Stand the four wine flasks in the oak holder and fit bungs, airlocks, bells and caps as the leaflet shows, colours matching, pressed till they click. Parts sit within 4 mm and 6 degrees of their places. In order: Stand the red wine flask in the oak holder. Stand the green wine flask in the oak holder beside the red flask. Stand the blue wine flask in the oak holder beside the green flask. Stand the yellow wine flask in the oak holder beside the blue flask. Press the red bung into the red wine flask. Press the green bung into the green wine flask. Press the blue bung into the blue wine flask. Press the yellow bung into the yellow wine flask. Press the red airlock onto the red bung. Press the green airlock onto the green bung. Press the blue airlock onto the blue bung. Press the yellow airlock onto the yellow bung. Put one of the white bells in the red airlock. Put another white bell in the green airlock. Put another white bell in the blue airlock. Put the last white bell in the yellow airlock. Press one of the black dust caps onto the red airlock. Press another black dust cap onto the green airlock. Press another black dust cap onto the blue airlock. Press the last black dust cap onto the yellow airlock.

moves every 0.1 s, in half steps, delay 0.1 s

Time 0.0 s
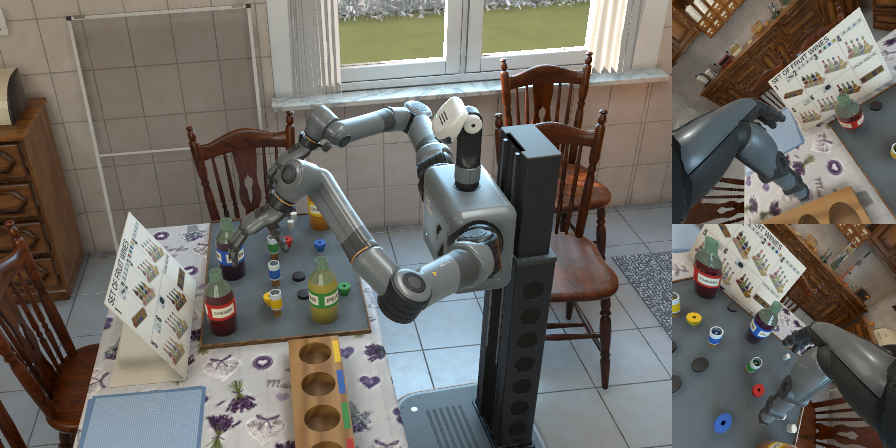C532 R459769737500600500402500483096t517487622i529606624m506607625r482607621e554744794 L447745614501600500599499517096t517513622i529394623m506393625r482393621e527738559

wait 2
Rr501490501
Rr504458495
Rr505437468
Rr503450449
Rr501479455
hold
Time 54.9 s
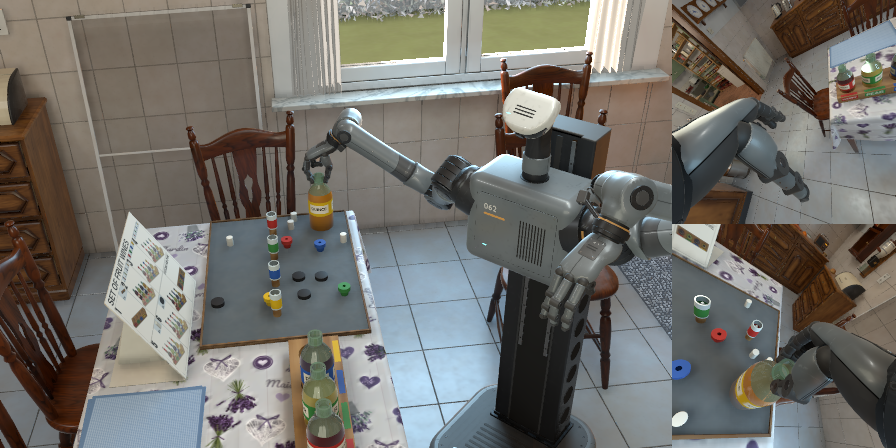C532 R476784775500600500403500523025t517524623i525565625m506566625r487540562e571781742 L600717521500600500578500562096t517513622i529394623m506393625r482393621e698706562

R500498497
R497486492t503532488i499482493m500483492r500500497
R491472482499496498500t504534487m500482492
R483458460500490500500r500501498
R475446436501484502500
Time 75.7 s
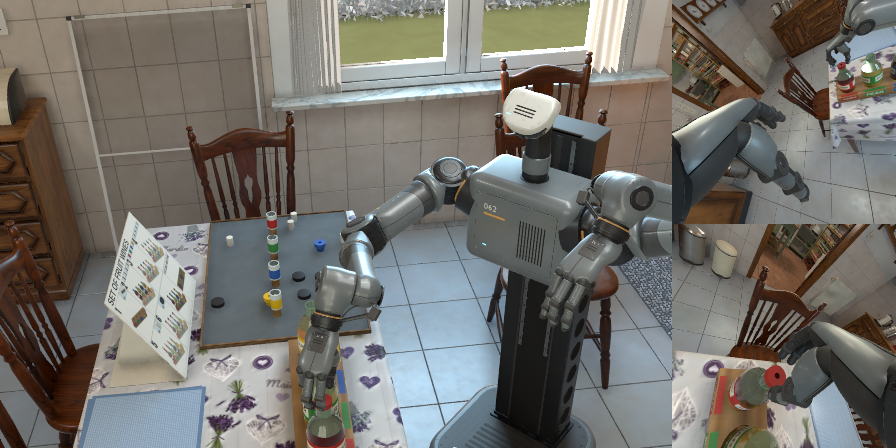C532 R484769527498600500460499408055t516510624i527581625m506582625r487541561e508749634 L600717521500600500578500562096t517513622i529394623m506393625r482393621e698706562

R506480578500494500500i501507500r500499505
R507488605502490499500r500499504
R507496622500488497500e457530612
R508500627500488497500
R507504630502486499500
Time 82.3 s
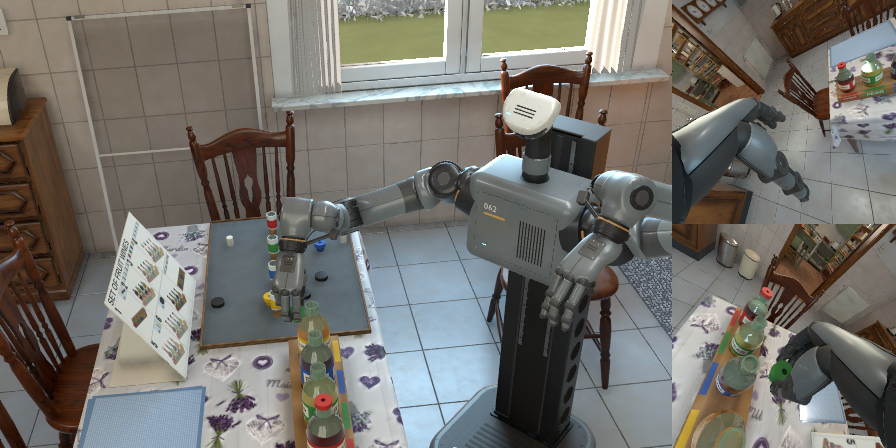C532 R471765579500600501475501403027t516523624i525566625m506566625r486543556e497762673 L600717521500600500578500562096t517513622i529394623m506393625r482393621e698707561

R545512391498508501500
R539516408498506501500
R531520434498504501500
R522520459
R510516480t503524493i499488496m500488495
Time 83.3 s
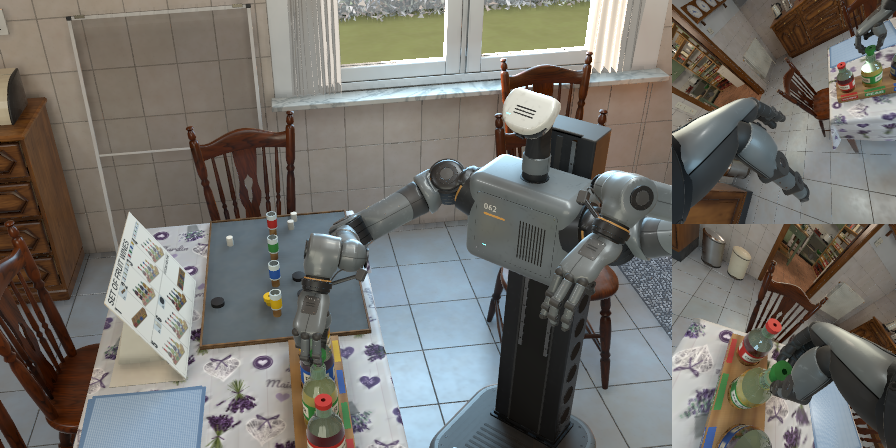C532 R481770553500600501469500405027t516522624i525566625m506566625r486543556e500762656 L600717521500600500578500562096t517513622i529394623m506393625r482393621e698706561

R500502500t503526493i499488497m500487495
R500508500500502503500t503527492i499487496m500486494
R499514498499502506500
R499516498t503527492
R499518498
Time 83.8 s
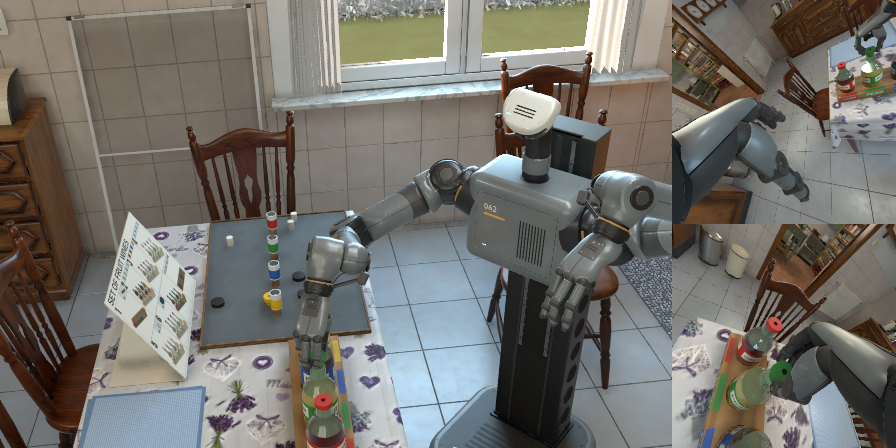C532 R480772553497600500468499405027t516523624i525566625m506566625r486543556e501763656 L600717521500600500578500562096t517513622i529394623m506393625r482393621e698706561

R500522500
R500526500
R500528500
R500530500
R501534502t504531490i499486496m500485494
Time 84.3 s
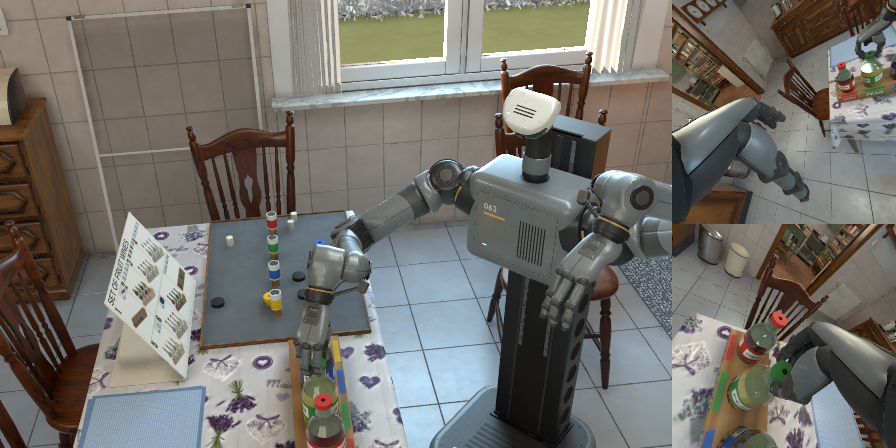C532 R480777553497600499468498405027t516523624i525565624m506566625r486543556e501765657 L601716521500600500578500562096t517513622i529394623m506393625r482393621e698706561

R500540500t505534488i499484495m500483493
R499540498t505537486i498481494m500481492
R500536500
R500524500
R498512501
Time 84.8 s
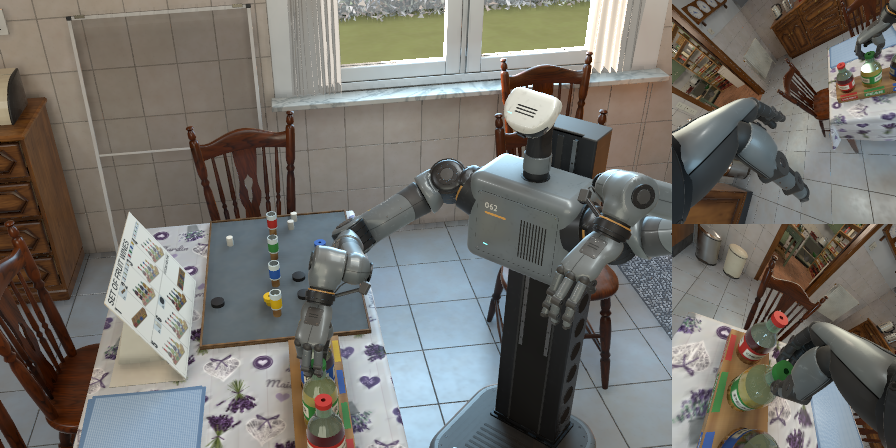C532 R481778553496600498468497405026t516523623i525565624m506566624r486543556e502766658 L601716522500600500578500562096t517513622i529394623m506393625r482393621e698706562

R497512500
R500512500
hold
hold
R500506500t503528491i499486495m500486494
R501500502500500500500t501510498i500495499m500495499
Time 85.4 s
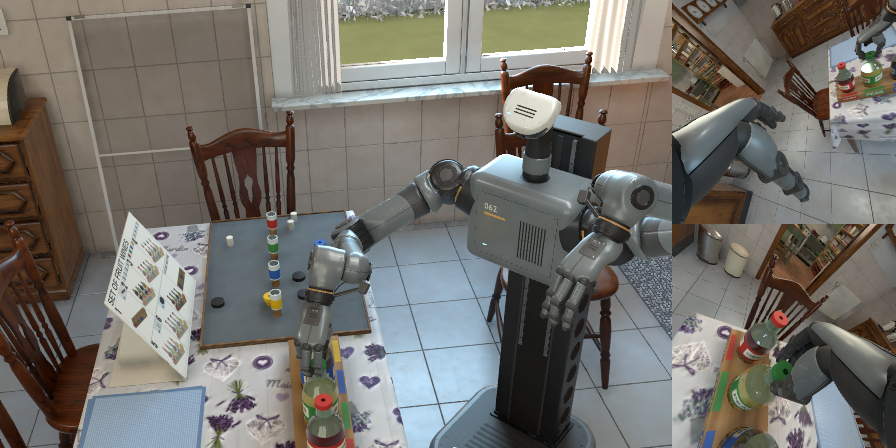C532 R480777553497600499468498405026t516523624i525565625m506566624r486543556e501765657 L601717521500600500578500562096t517513622i529394623m506393625r482393621e698707561

R501498502t500499500i500501500m500501500
Rt500499500i500501500m500501500
Rt500499500i500502500m500502500
R503492500t500499500i500502500m500502500
R500472500t500496500i501506500m500505500r500499502
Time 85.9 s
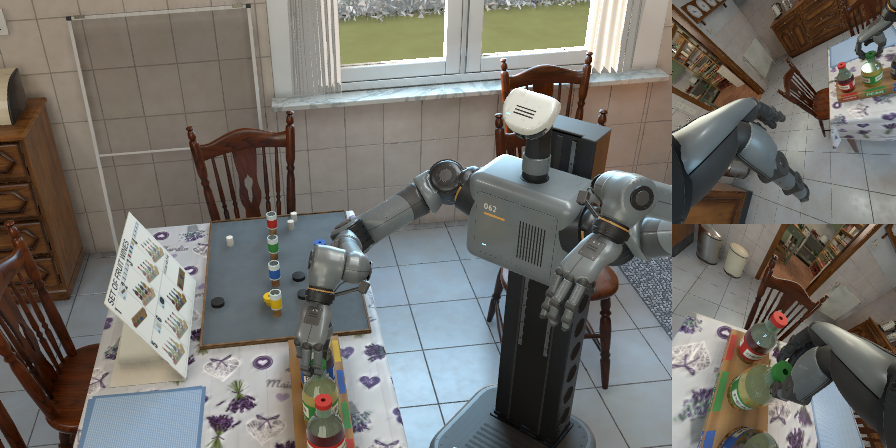C532 R481777553497600499468498405032t516520624i525568625m506569625r486543556e501765658 L600717521500600500578500562096t517513622i529394623m506393625r482393621e698707561

R501454504t501492500i501511500m500511499r500499505
R497454522500502500500t501488500i501515500m500514500r500498506
R490464547499504498500t501488500i501514500m500514500r500498506
R483476580499506498500t500492500r500499505
R476486608500508500500r500500504
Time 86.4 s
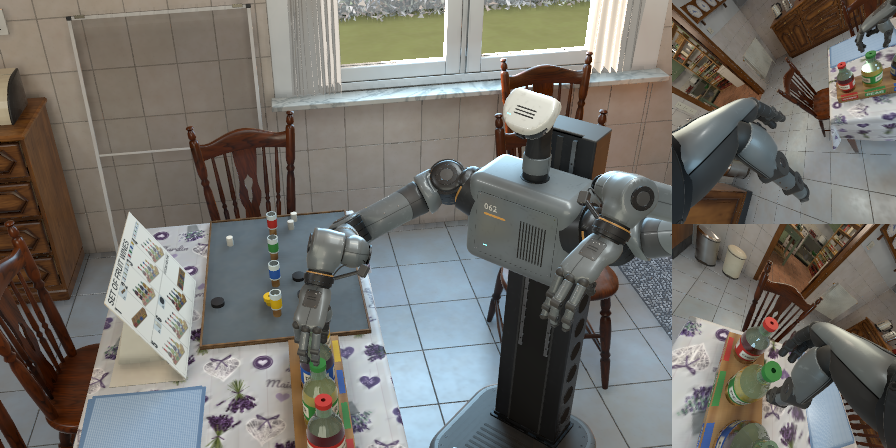C532 R480767560497600499466498406062t517507624i527585625m506586625r487540563e499763664 L601717521500600500578500562096t517513622i529394623m506393625r482393621e698707561

R471494622502510499500t500499500
R469500626502510499500
R467504622502510499500
R464508625502512499500
R462508626502514499500
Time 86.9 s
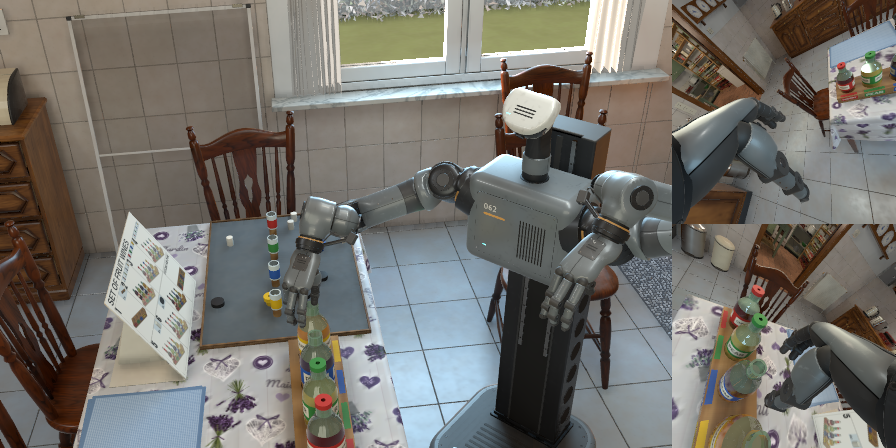C532 R472766593497600499457497410066t517505624i527587625m506588625r487540566e501767692 L600717521500600500578500562096t517513622i529394623m506393625r482393621e698707561

R461508624502514499500
R461510624502516499500
R460512623502516499500
R460514623503516498500
R463516623503518498500
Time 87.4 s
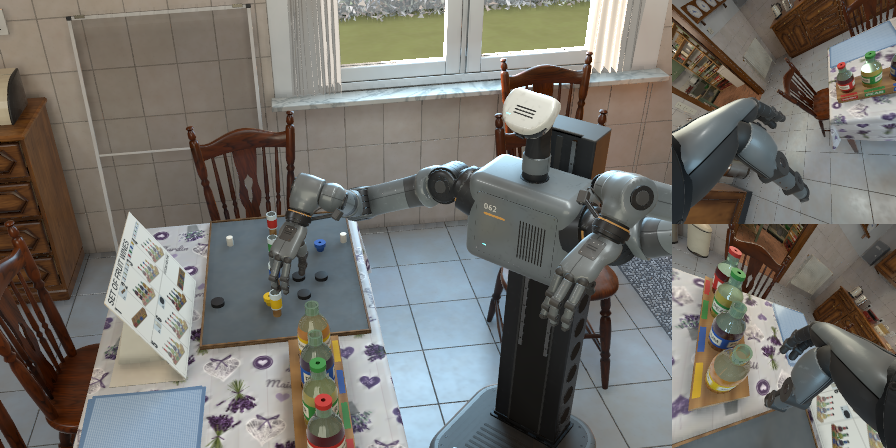C532 R463768623497600499446497416066t517505624i527587625m506588625r487540567e509771711 L600717521500600500578500562096t517513622i529394623m506393625r482393621e698706561

R468520624502520499500
R474522625502520499500
R482528626502518499500
R491536627502520499500
R501542624502520499500
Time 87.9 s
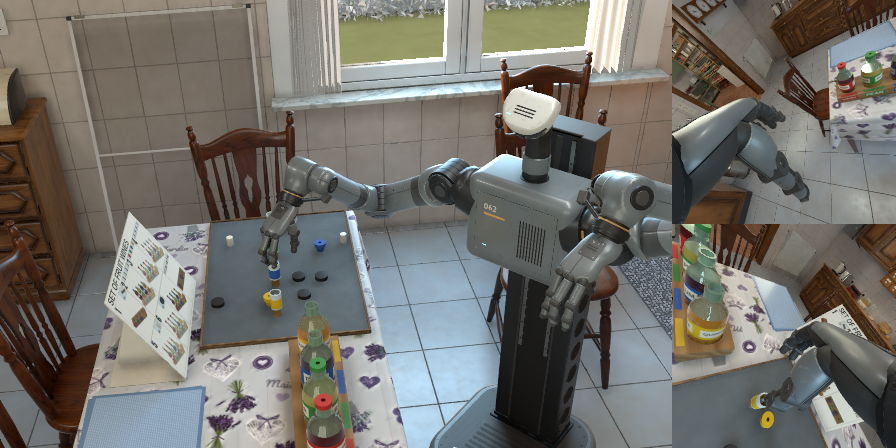C532 R455774659498600499432498427066t517505624i527587625m506588625r487540567e529780727 L600717521500600500578500562096t517513622i529394623m506393625r482393621e698707561

R510546623502520499500
R517548622502522499500
R523550618502522499500
R528554614502520499500
R531556614500520497500e584524505
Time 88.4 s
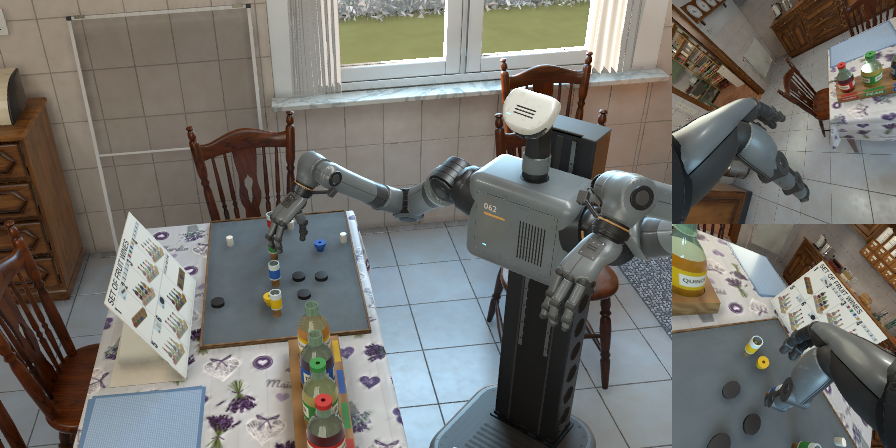C532 R460787691498600499419498441066t517505624i527587625m506588625r487540567e552788733 L600717521500600500578500562096t517513622i529394623m506393625r482393621e698707561

R533558613500520497500
R536560611502520499500
R536560608502518499500
R537558605502516499500
R536558598502516499500
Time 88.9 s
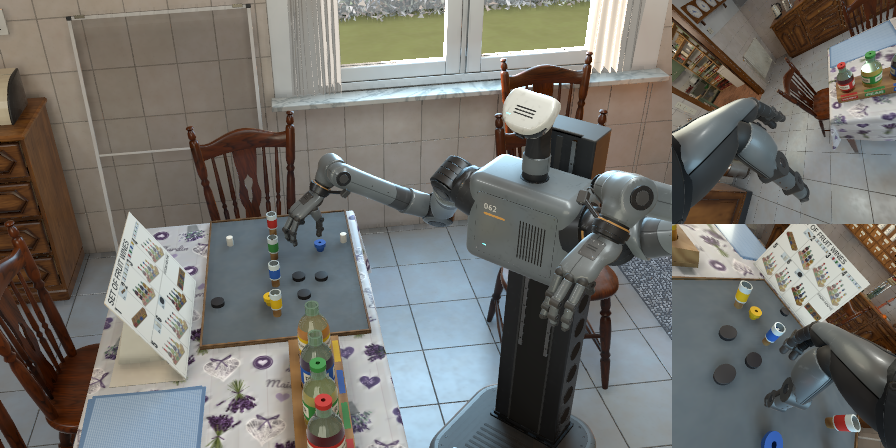C532 R469802721499600499410499456066t517505624i527587625m506588625r487540567e573792732 L600717521500600500578500562096t517513622i529394623m506393625r482393621e698706561

R531554584502514499500
R523544560500510500500
R516534541
R507520520502502499500
hold
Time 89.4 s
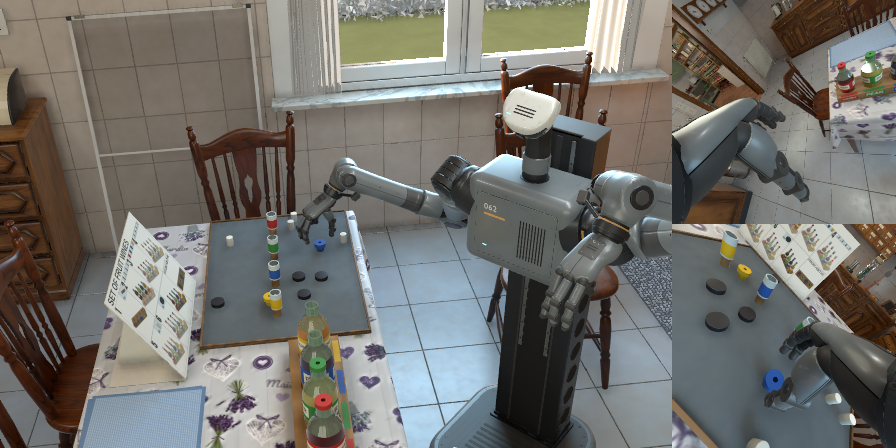C532 R476814739499600499406499465066t517505624i527587625m506588625r487540567e581792731 L600717521500600500578500562096t517513622i529394623m506393625r482393621e698706561

hold
R499500498500500500500
hold
hold
R500514500t500502500i500498500m500497500
R500526497t500507500i499493500m500492500
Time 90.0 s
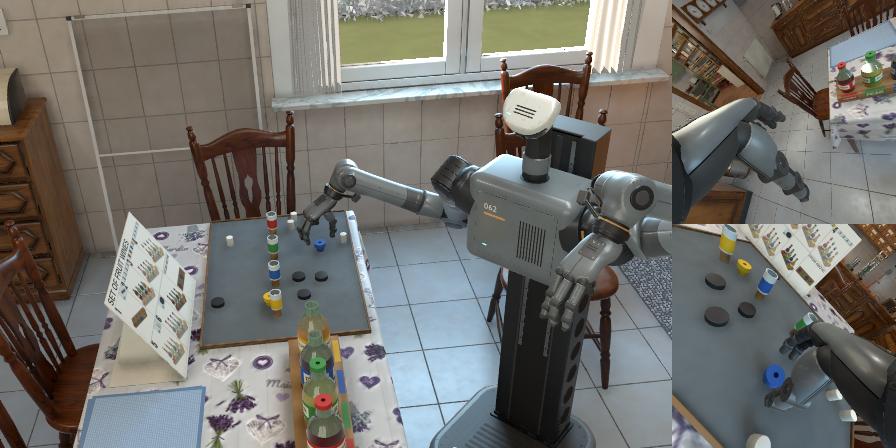C532 R475815739500600500406500465066t517505624i527587625m506588625r487540567e581792730 L600717521500600500578500562096t517513622i529394623m506393625r482393621e698706561

R500528497t500511500i499489500m500488500
R500522500t500511500i499489500m500488500
Rt500510500i499488500m500487500
Rt500509500i499487500m500487500
R500500500t500510500i499493500m500494500
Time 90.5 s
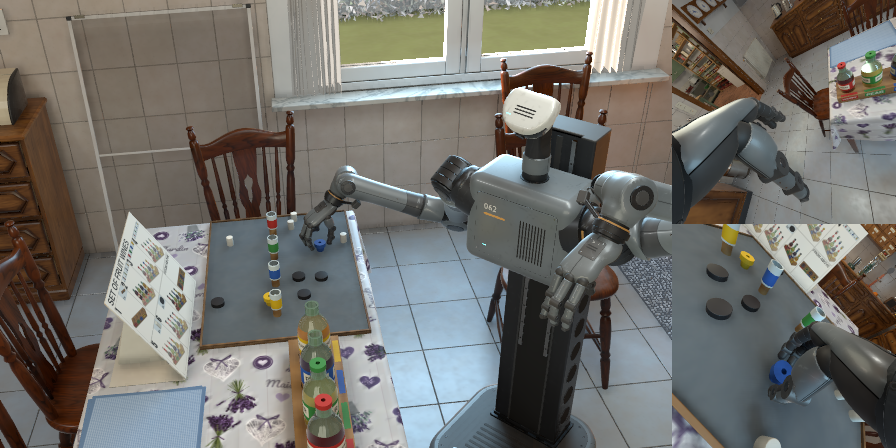C532 R475821739500600500406500465035t517519624i526571625m506570625r487540567e581794729 L600717521500600500578500562096t517513622i529394623m506393625r482393621e698706561

Ri499493500
Rt501512497i499493498m500493497r500500499
Rt503525492i499486495m500486494r500500497
Rt504533488i499483493m500483492
Rm500484493r500500497
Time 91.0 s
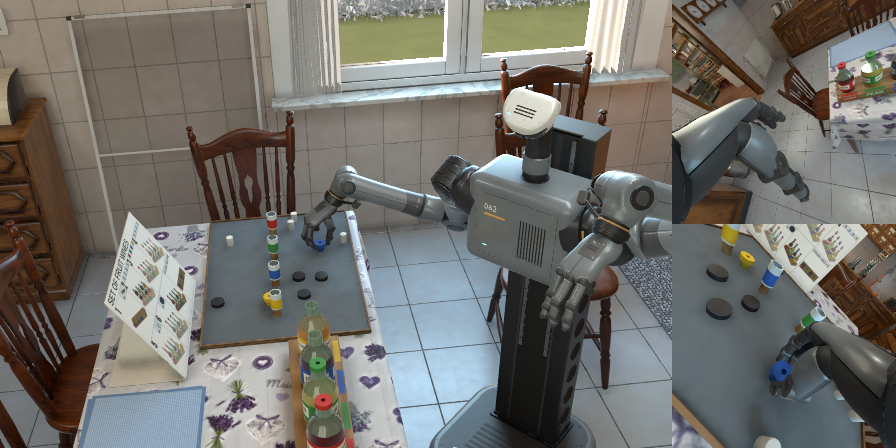C532 R475821739500600500406500465027t517522624i525566625m506566624r487540565e581794729 L600717521500600500578500562096t517513622i529394623m506393625r482393621e698706561

R499498498t504536487i498480494m500481493r500500497
R493486488500498500500r500500497
R481470472500496500500r500500497
R466458448500492500500t504533488i498481494m500483493r500500497
R451450424500486500500t503530490i499483494m500485493
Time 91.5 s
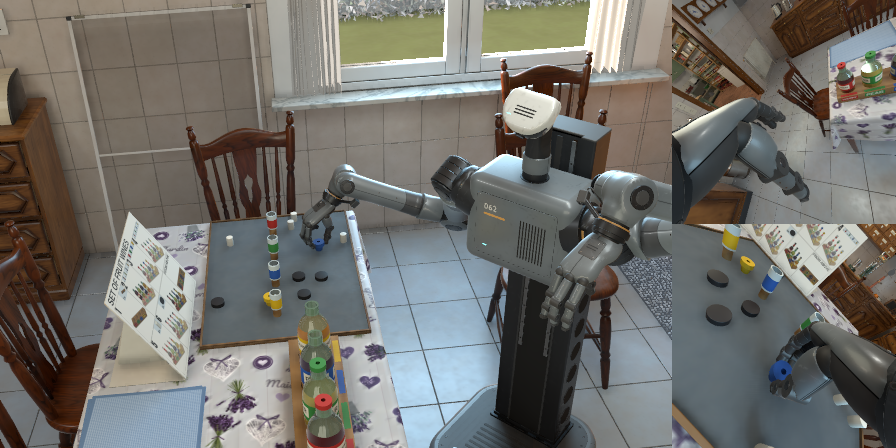C532 R473816734500600500407500463026t517523624i525566625m506565625r487540560e577793730 L600717521500600500578500562096t517513622i529394623m506393625r482393621e698706561

R447446410500482500500t503528491i499484495m500486494r500501498
R448444401500480500500t503526492i499485495m500487494e424498502
R453446398500480500500t503525493i499486496m500488495r500501499
R456446395500480500500i499487496r500501499
R462448393500478500500t502525493r500501499
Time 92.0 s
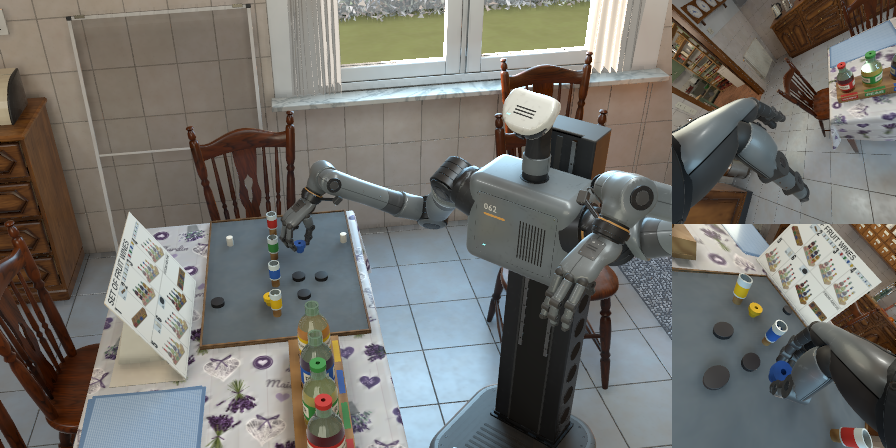C532 R459802709500600500415500448027t517522624i525566625m506565625r487542557e556791731 L600717521500600500578500562096t517513622i529394623m506393625r482393621e698707561

R467448390498476501500
R471450389498476501500
R477450387498478501500
R483452385498476501500
R489454383498476501500
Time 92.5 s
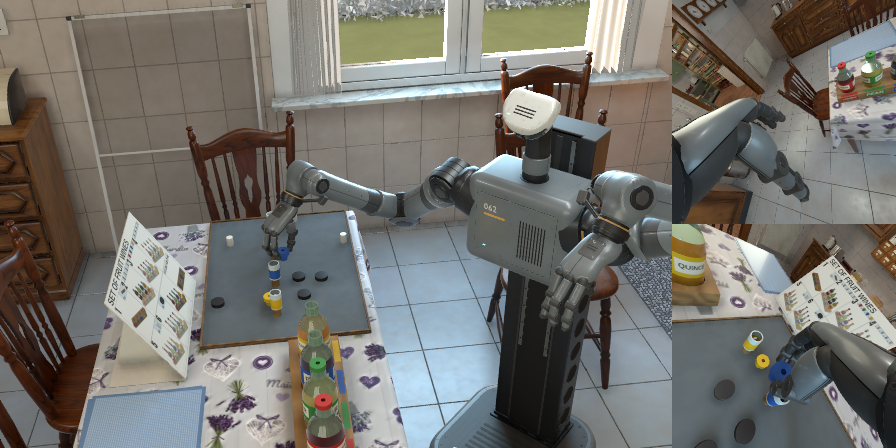C532 R451788679500600500428500431027t517522624i525566625m506565625r486542557e535786727 L600717521500600500578500562096t517513622i529394623m506393625r482393621e698707561

R495456384500476500500
R501458382500476500500
R508460381498476501500
R514464382497478500500
R520466380497478500500
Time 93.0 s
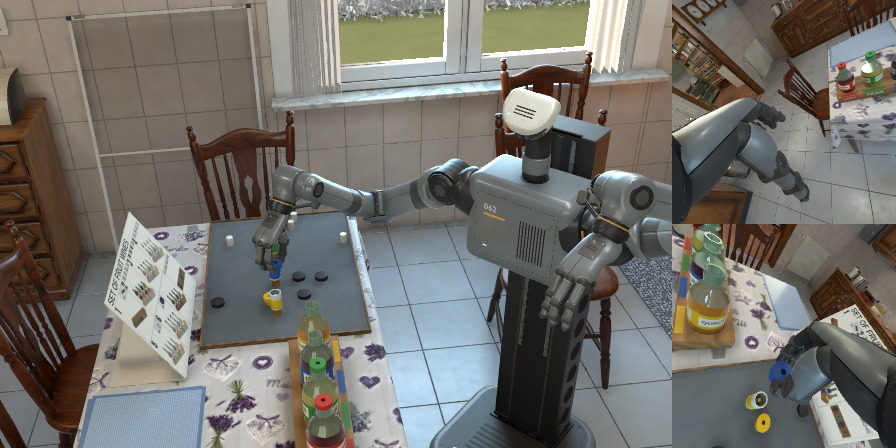C532 R451777647500600501446501416027t517522624i525566625m506565625r486542557e516777716 L600717521500600500578500562096t517513622i529394623m506393625r482393621e698707561

R527468380498478501500
R534474382498480501500
R539478383497480500500
R545480384497482500500
R551484384497482500500
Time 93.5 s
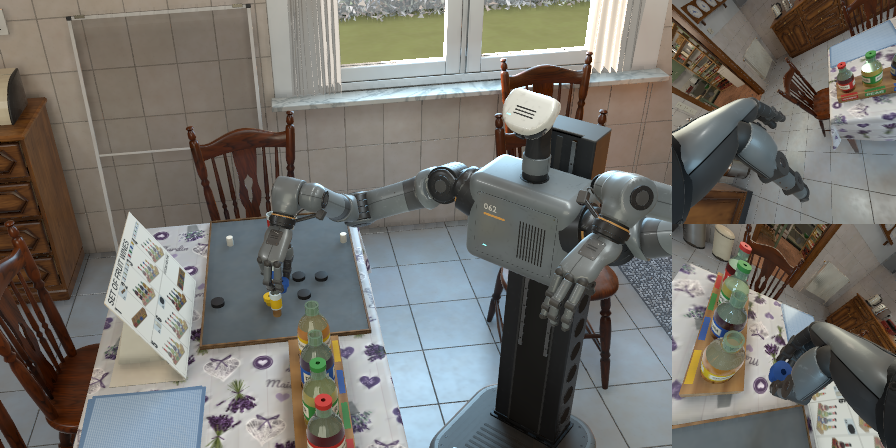C532 R459770615500600501462501407027t517522624i525566625m506565625r486542557e504770699 L600717521500600500578500562096t517513622i529394623m506393625r482393621e698707561

R557490387496484501500
R563494390496484501500
R561498404498486501500
R554504422500490500500
R541510444497494500500
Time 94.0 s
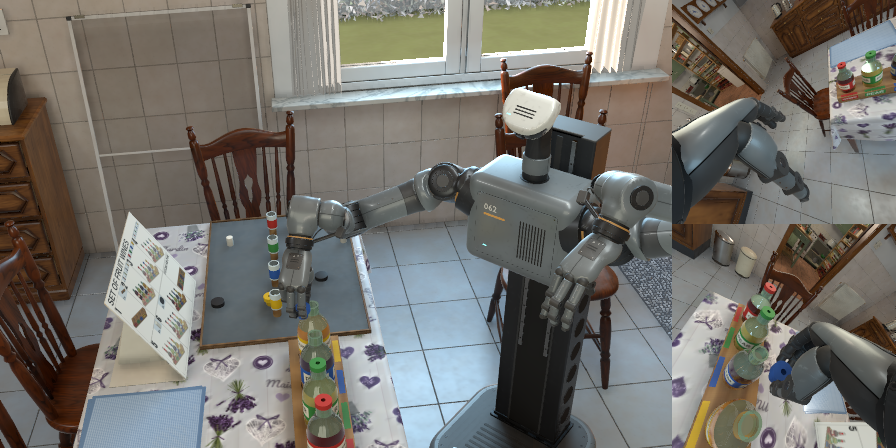C532 R474768587500600501475501403027t517522624i525566625m506565625r486542557e499768681 L600717521500600500578500562096t517513622i529394623m506393625r482393621e698707561

R525512466497496500500
R512510486
hold
hold
R500500500
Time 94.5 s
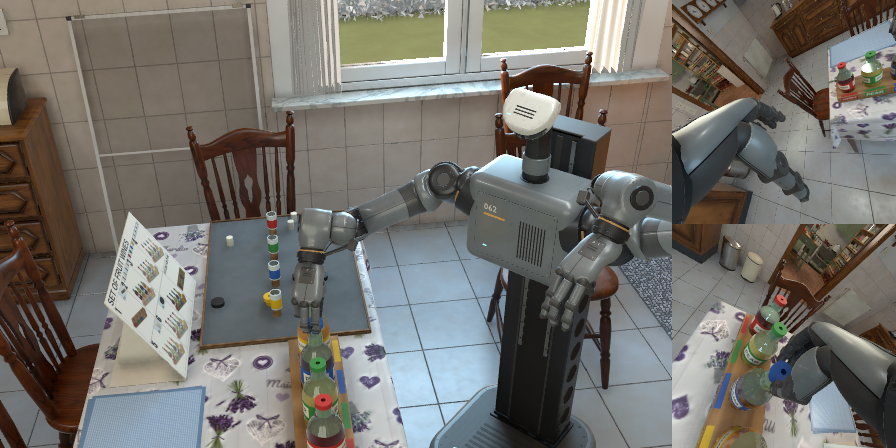C532 R479770580500600500478500403027t517522624i525566625m506565625r486542557e500769678 L600717521500600500578500562096t517513622i529394623m506393625r482393621e698707561

hold
hold
R497506500t503529491i499485495m500486494
R494512499t504535488i499482494m500484493
R496516501t504536487i499481494m500483493
R498516501
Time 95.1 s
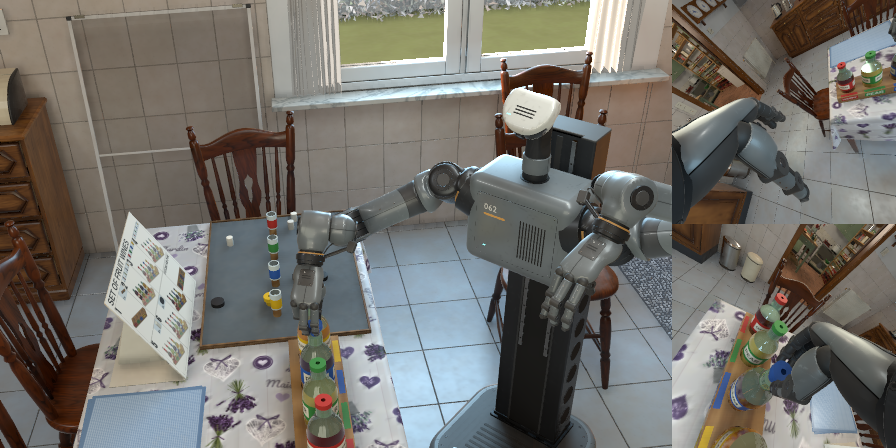C532 R478773580500600500478500403026t517522624i525566625m506565625r486542557e500770679 L600717521500600500578500562096t517513622i529394623m506393625r482393621e698707561

R500520500
R502524499
R500528500t504534487
R500530500
R500534500t504532489i499482494m500485493r500501500
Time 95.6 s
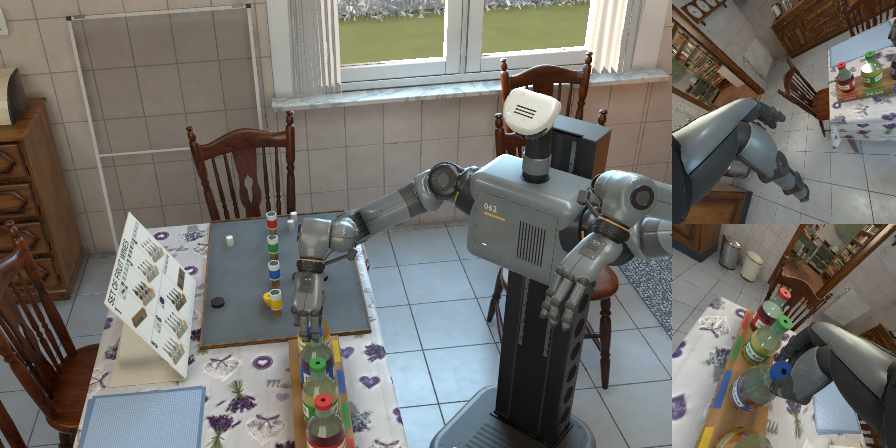C532 R478777580499600499478499403026t517523623i525566625m506565625r486542557e502772680 L601716521500600500578500562096t517513622i529394623m506393625r482393621e698707561

R500540500
R499540498
Rt504535488i499482494m500484493
R500524500t504536487i498481493m500484493
R498512501t505537487
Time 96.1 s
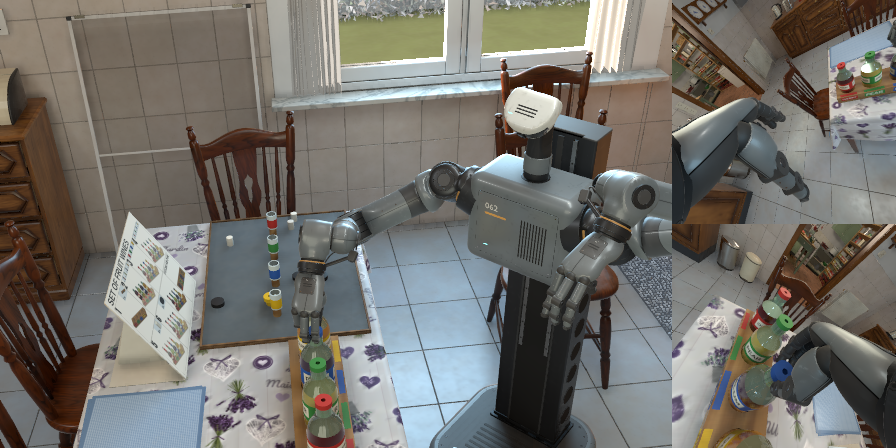C532 R478777580499600499478498403026t515522623i525565625m506564624r486543557e502773680 L601717522500600500578500562096t517513622i529394623m506393625r482393621e698707561

R498510501m500483493
hold
hold
hold
R500506500t503529492i499486496m500487495
R500500500500500500500t501510499i500495499m500496499
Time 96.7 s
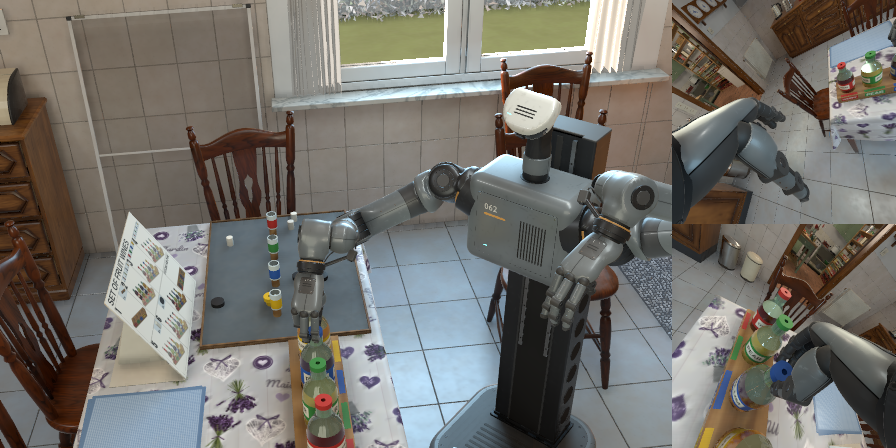C532 R478777580500600499478499403026t516522623i525565625m506564624r486543557e501772680 L601717521500600500578500562096t517513622i529394623m506393625r482393621e698707561

R500500500t500499500i500501500m500501500
R500500500i500501500
R501498502t500499500i500502500m500502500
R500494500t500499500i500502500m500502500
R500476500t500496500i501507500m500507500r500499501
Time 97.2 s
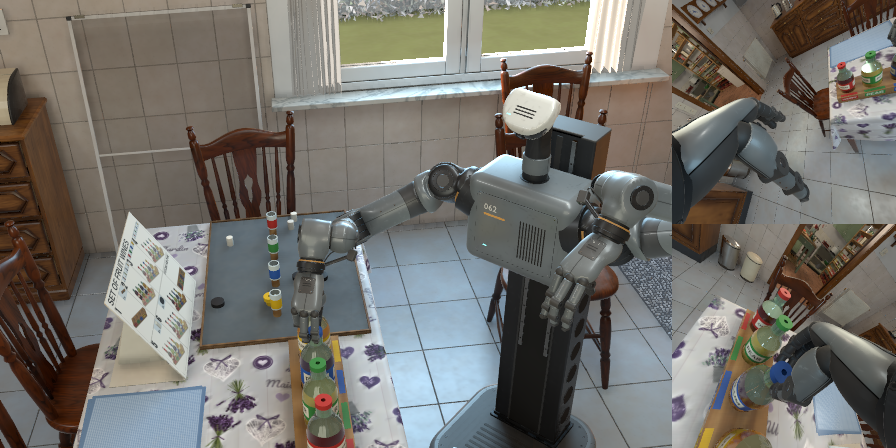C532 R478777580500600499478499403032t515518624i525567625m506566624r486543557e501772680 L600717521500600500578500562096t517513622i529394623m506393625r482393621e698707561

R498462501t501493500i501512500m500513500r500499505
R486462508500502500500t501489500i501515500m500516501r500499505
R469474516500504500500t501489500i501514500m500515501r500499505
R448482537500508500500t500493500m500509500r500499505e498494514
R434490562500512500500t500497500r500499504
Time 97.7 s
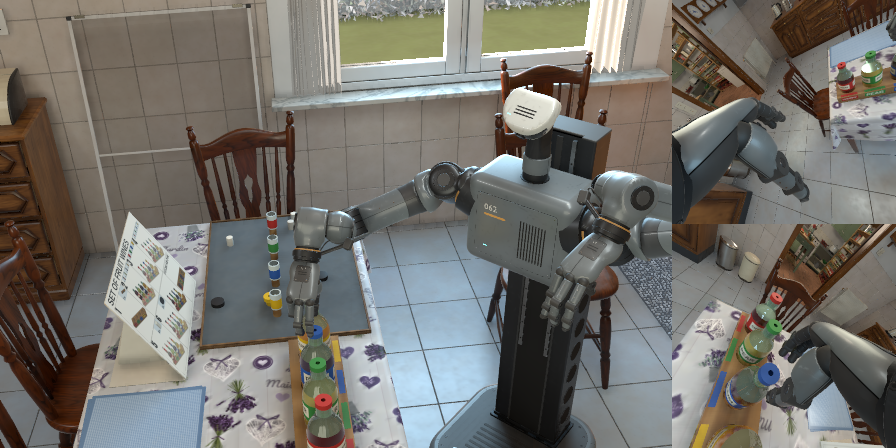C532 R475769582499600499476499403059t516508624i527584625m506584625r487542562e500769679 L600717521500600500578500562096t517513622i529394623m506393625r482393621e698707561

R430496583500514500500r500499503
R434502595500516500500
R440510603502520499500
R448516604502522499500
R454524605501522502500
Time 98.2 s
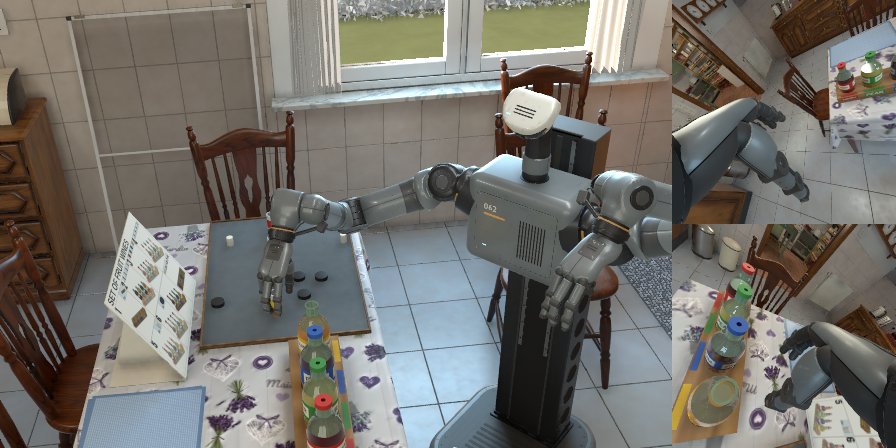C532 R456769607500600499461499408066t516505624i527588625m506588625r487540566e503770697 L600717521500600500578500562096t517513622i529394623m506393625r482393621e698707561

R458532607501522502500
R463540608502524499500
R468546604502524499500
R471554602502524499500
R476558598503524500500
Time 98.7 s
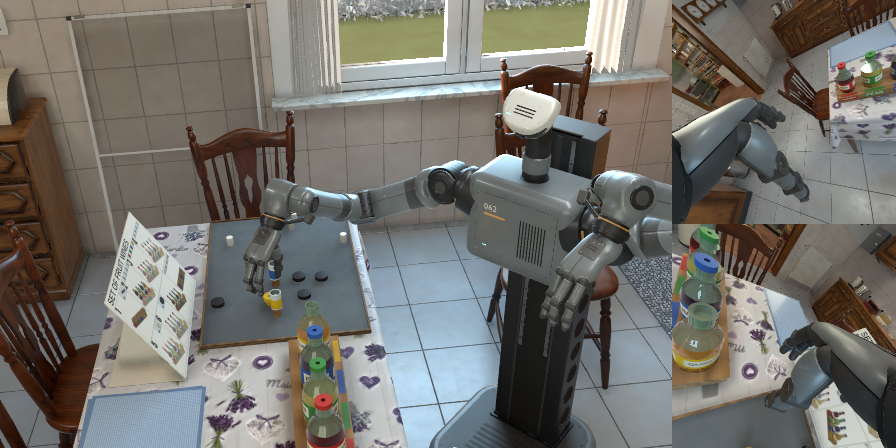C532 R446779636500600499442499419066t516505624i527588625m506588625r487540566e514776714 L600717521500600500578500562096t517513622i529394623m506393625r482393621e698707561

R483568598503524500500
R485572594502522499500
R489578588502522499500
R493582583503520500500
R497580572501516502500
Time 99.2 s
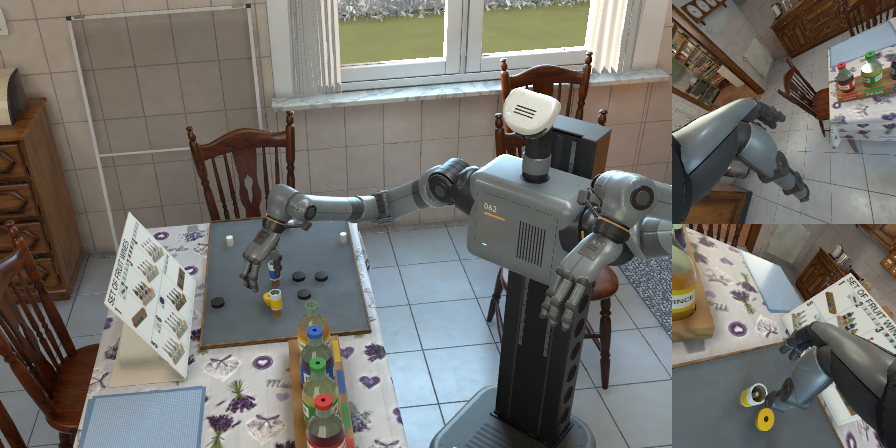C532 R442799661500600500426500433066t516505624i527588625m506588625r487540566e530784724 L600717521500600500578500562096t517513622i529394623m506393625r482393621e698707561

R499572558500512500500
R502558539502510499500
R502542523
R500524510500502500500
hold
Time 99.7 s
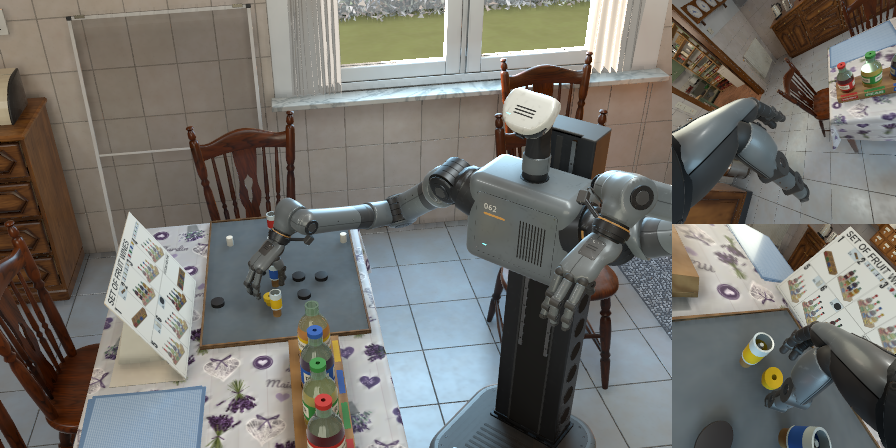C532 R442814673500600500420500440066t516505624i527588625m506588625r487540566e538788726 L600717521500600500578500562096t517513622i529394623m506393625r482393621e698707561

hold
R502500499
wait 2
R499514498t500502500i500499500m500497500
R499526498501500502500t500508500i499493500m500492500
R500528497t500511500i499489500m500488500
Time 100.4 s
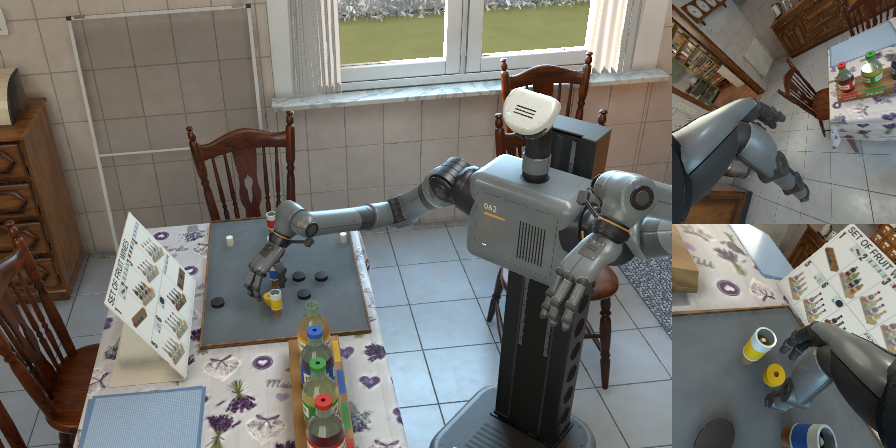C532 R441817673500600500420500440064t516506624i527587625m506586625r487540566e539788726 L600717521500600500578500562096t517513622i529394623m506393625r482393621e698707561

R500522500t500511500i499489500m500488500
R501512502t500510500i499488500m500488500
Rt500509500i499487500m500488500
Rt500510500i499491500m500495500
Rt500510500i499493500m500494500
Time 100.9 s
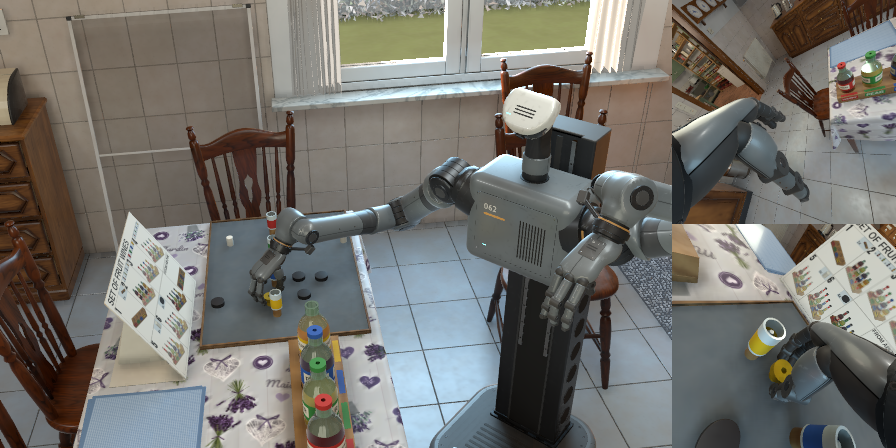C532 R442821673500600500420500440030t516521624i525568625m506567625r487540566e540789726 L600717521500600500578500562096t517513622i529394623m506393625r482393621e698707561

Rt501506498i500495498m500496498
Rt503519494i499488496m500489495r500500498
Rt504531489i499483494m500485493r500500497
Rt504534488i499483494r500500497
R500496500t504534488i499482494m500485494r500500497
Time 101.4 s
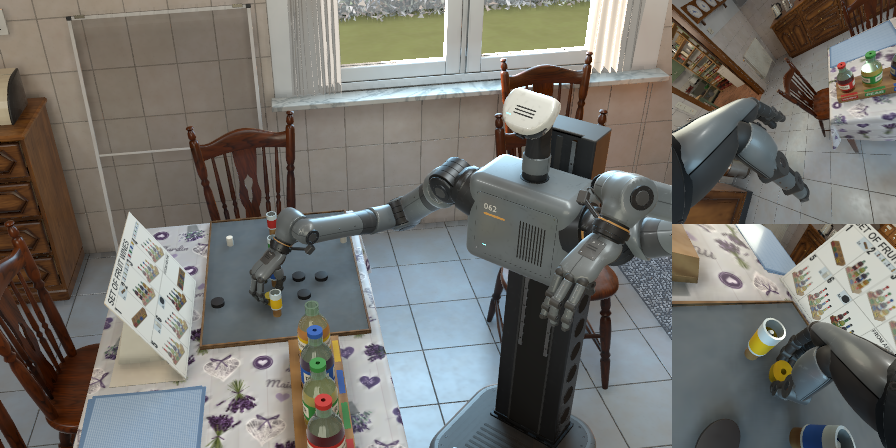C532 R442821673500600500420500440026t516523623i525566625m506565624r487540564e540789726 L600717521500600500578500562096t517513622i529394623m506393625r482393621e698707561

R500474500500498500500r500500497
R500444500500494500500r500500497
R501412502500488500500t504532489i499483494r500500497
R502392503500484500500t504530489m500486494
R502384503499480498500t504529490i499484495r500501498
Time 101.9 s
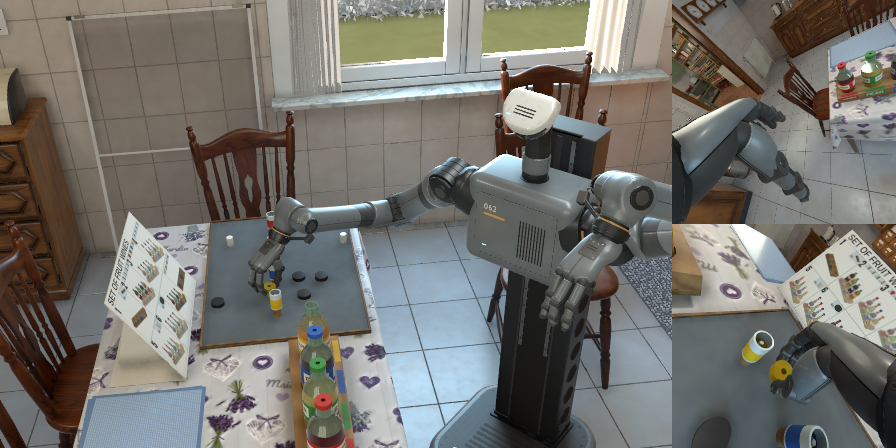C532 R442806673499600500424500435026t516523623i525566625m506565624r487540559e535784728 L600717521500600500578500562096t517513622i529394623m506393625r482393621e698707561

R505390504500478497500m500487495r500501498
R508406497500480500500t504528491
R512428486500484500500r500501499
R516448461499482498500
R521464434499480498500
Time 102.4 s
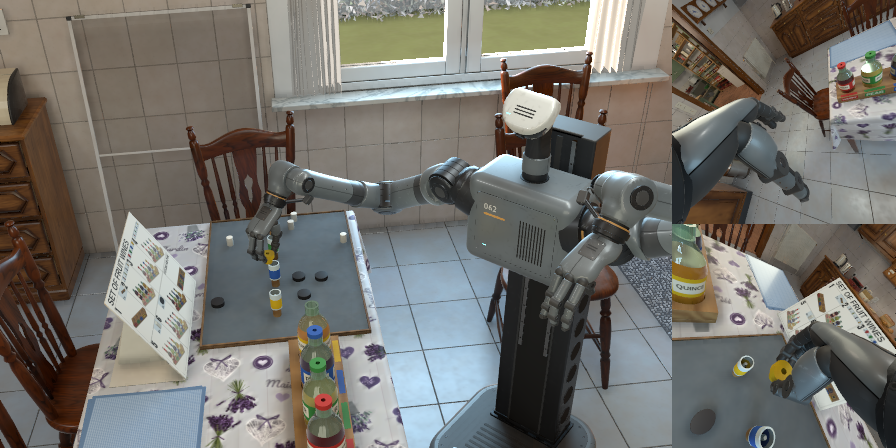C532 R444782671499600500437500423026t516523623i525567625m506566624r487542557e526775728 L600717521500600500578500562096t517513622i529394623m506393625r482393621e698707561

R528474411500476500500
R535474394500472500500t503527491i499485495r500501499
R541472389500468500500
R545472391500468500500
R551474391499468498500
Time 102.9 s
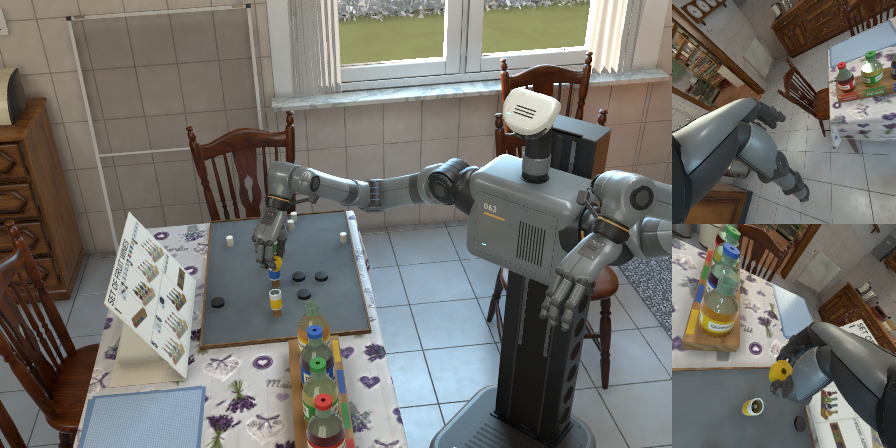C532 R453774645500600501459501409026t516523623i525566625m506566624r486543556e515770720 L600717521500600500578500562096t517513622i529394623m506393625r482393621e698707561

R555478393497470500500
R561480394497470500500
R561482399497472500500
R559488413497478500500
R553496430497484500500
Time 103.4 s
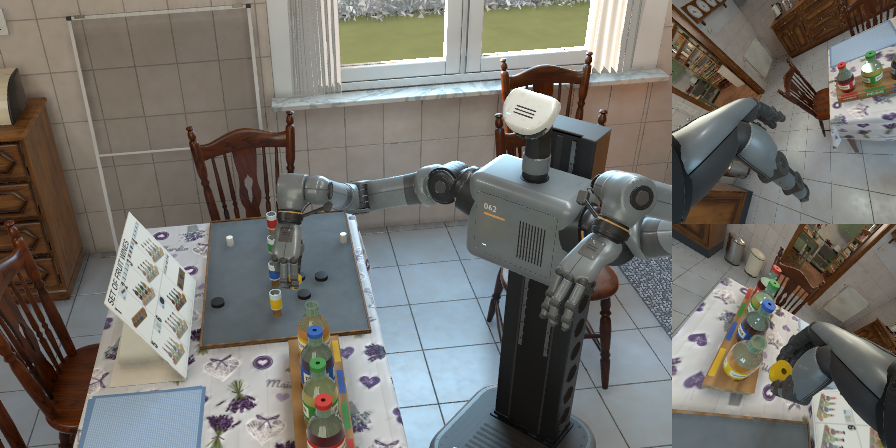C532 R468769617500600501485501401026t516523623i525566625m506566624r486543556e505765708 L600717521500600500578500562096t517513622i529394623m506393625r482393621e698707561

R538504451499488498500
R526508471500492500500
R510508487
R503506498497500500500
hold
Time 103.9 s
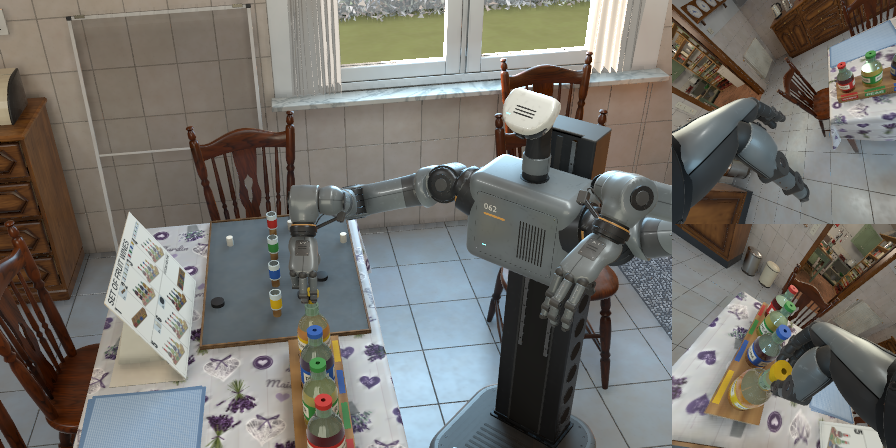C532 R476770607500600501492501400026t516523623i525566625m506566624r486543556e504766704 L600717521500600500578500562096t517513622i529394623m506393625r482393621e698707561

hold
hold
hold
R499504498501500502500t505532489i499483494m500485494
R497512500t505533488i499482494m500485493
R497516500
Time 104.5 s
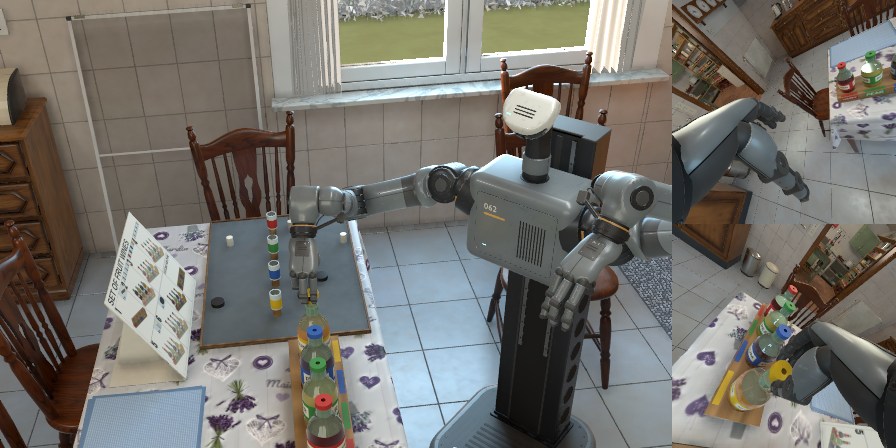C532 R476771607500600500492500400026t516523623i525566625m506565624r486543556e504766704 L600717521500600500578500562096t517513622i529394623m506393625r482393621e698707561

R500518500
R501520502
R501524502
R500528500
R500530500
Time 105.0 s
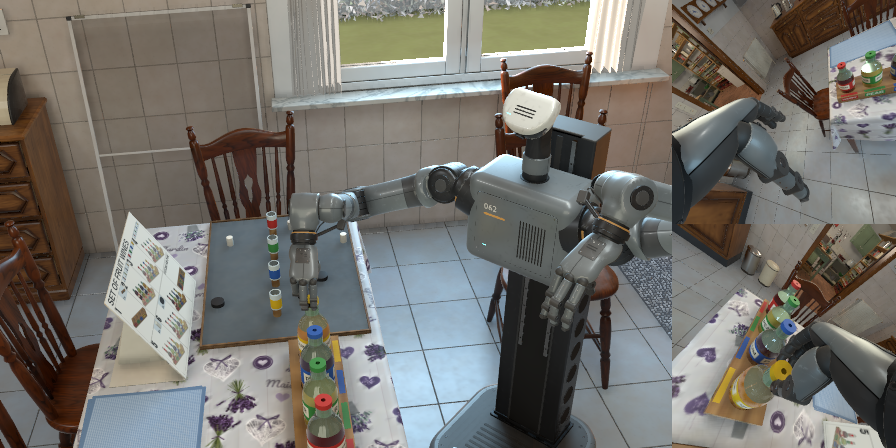C532 R476776608500600500492500400026t516523623i525566625m506565624r486543556e505768705 L600717521500600500578500562096t517513622i529394623m506393625r482393621e698707561

R500534500
R500538500503500498500
R499538498
R498534501
R498522501
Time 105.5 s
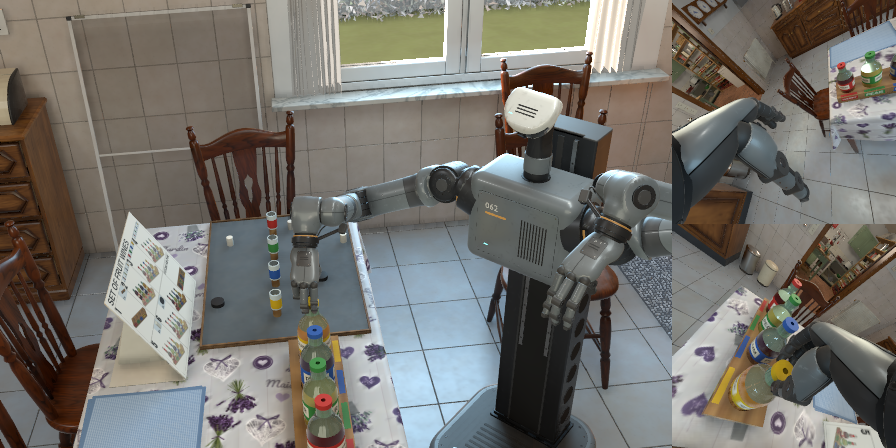C532 R476778607498600499492499400025t516523623i525565624m506564623r486543556e506769706 L601716522500600500578500562096t517513622i529394623m506393625r482393621e698706562

R498512501
R498510501
hold
hold
hold
